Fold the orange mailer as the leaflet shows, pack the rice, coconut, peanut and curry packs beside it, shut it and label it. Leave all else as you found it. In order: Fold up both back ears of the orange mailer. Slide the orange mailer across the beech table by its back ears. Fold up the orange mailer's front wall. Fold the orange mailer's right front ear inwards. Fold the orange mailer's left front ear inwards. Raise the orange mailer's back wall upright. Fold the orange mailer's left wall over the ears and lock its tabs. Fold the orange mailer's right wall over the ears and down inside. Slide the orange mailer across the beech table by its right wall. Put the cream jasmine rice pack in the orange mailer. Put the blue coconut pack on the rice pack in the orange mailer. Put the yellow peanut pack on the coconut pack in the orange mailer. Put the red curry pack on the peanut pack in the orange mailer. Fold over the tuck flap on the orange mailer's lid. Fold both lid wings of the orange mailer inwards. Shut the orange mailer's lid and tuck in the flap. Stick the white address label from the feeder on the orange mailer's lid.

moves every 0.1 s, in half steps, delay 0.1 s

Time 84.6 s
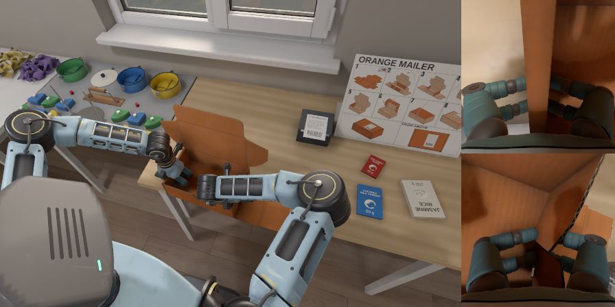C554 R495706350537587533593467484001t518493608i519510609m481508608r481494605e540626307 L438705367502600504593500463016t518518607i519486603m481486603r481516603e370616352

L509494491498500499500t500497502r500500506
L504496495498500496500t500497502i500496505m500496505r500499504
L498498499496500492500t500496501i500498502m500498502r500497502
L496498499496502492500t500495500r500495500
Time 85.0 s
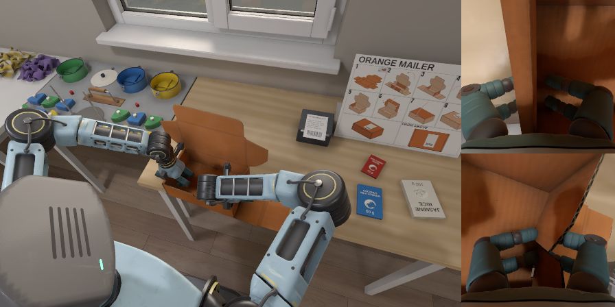C554 R495706350537587533593467484001t518493608i519510609m481508608r481494605e540626307 L439704366504600503593497463020t519516609i519479609m481479609r481517609e370616352

L494498501496502492500t500495500r500495500
L494498501496500492500t500495500r500495500
L494498501495500489500t500495500r500495500
L497498500493500485500t500495500r500495500
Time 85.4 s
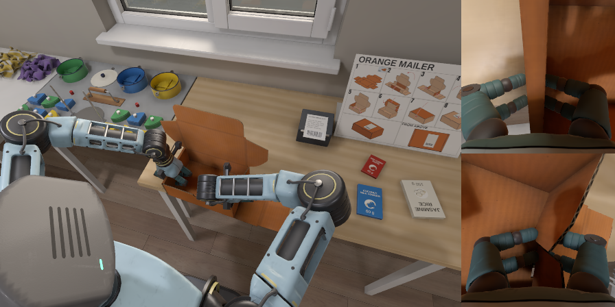C554 R495706350537587533593467484001t518493608i519510609m481508608r481494605e540626307 L438704366508600501592493462015t519510609i519479609m481479609r481512609e367616351

L500496500493500482500t500495500r500495500
L500496500493500482500t500500499r500495500
L500494500493500482500t500499499i500502499m500502499r500499499
L500494500493502482500t500494494i500511494m500511494r500492493
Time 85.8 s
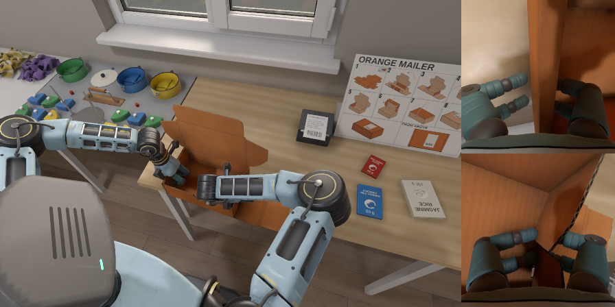C554 R495706350537587533593467484001t518493608i519510609m481508608r481494605e540626307 L439703366518598497591482463013t519508610i519479609m481479609r481508610e362618350

L499498502498500493500t500489490i500518487m500518487r500486485
L498504503503500510500t500487488i500518485m500518485r500483482
L495508506509498521500t500489491i500513491m500513491r500485485
L495512506512498528500m500511493
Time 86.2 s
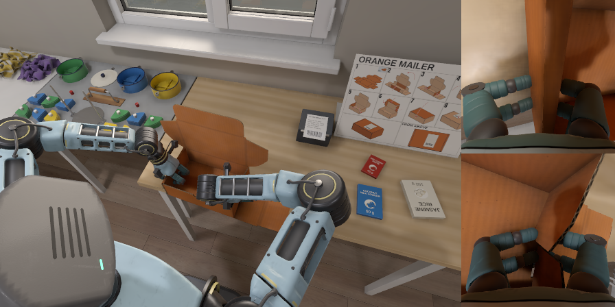C554 R495706351537587533593467484001t518493608i519510609m481508608r481493605e540626307 L439704366517598497591483462003t519506607i519487605m481487605r481506607e361619350

L495514506512498528500t500490492
L494518508510498524500m500511492r500486487
L494522508507500518500
L495526506
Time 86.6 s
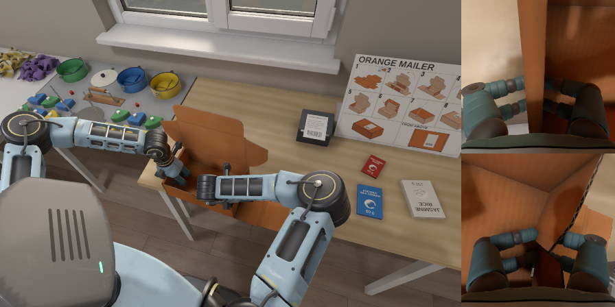C554 R495706350537587533593467483001t518493608i519510609m481508608r481493605e539626307 L438704366505600503593497462002t519505606i519486605m481486605r481505606e367617351

hold
hold
L494524505
hold
hold
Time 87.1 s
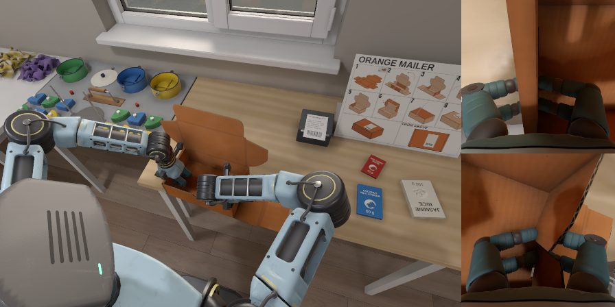C554 R495706350537587533593467483001t518493608i519510609m481508608r481493605e539626307 L438705366502600505593500462002t519504605i519486604m481486604r481505604e370616352

R502510497498504503500t500502499i500495497m500496498r500502500 L492520507t500494497i500509495m500508496r500491495
R504508495495510511500t500500499i500499499m500499499r500501500 L492516507t500499499i500502499m500502499r500498499
R505504494493516517500t500498500i500502500m500502500r500498500 L494512508t500502500i500499500m500499500r500501500
R504500495493518520500t500496500i500504500m500504500r500496500 L495508506t500503500i500497500m500497500r500503500
R502496497493518520500t500492501i500507500m500507500r500493501 L494502505t500508501i500494502m500494502r500509501
